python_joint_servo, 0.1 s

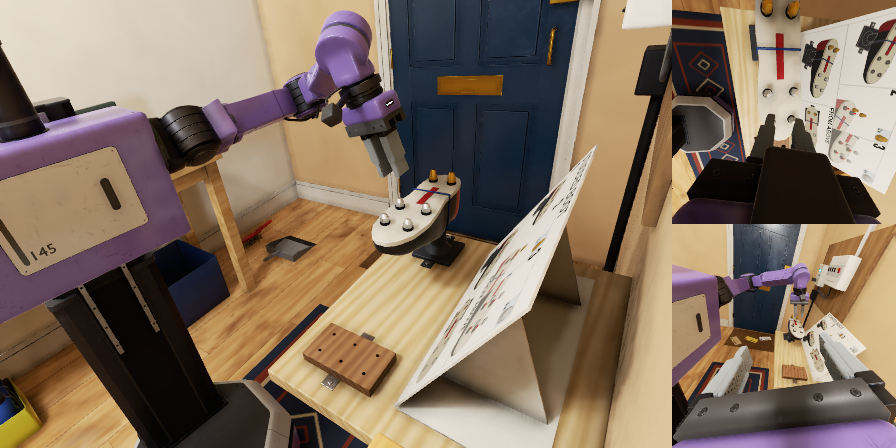R joints 133 79 63 129 11 -55 99, 364 -90 1174, -6 99 -15, 90 12 41, 94. L joints 127 90 76 119 43 124 -109, 436 430 1040, 26 13 -96, 96 -6 26, 27. Torso joints 690. Camera 827 -36 1293, -67 55 -50, 69 71 -14
right.servo_j([2.323, 1.384, 1.106, 2.252, 0.189, -0.960, 1.731])
right.gripper.move(0.094)
left.servo_j([2.219, 1.576, 1.320, 2.070, 0.756, 2.170, -1.905])
left.gripper.move(0.027)
torso.move(0.690)

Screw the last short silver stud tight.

right.servo_j([2.323, 1.384, 1.106, 2.252, 0.188, -0.959, 1.731])
left.servo_j([2.252, 1.660, 1.334, 2.138, 0.647, 2.148, -1.567])
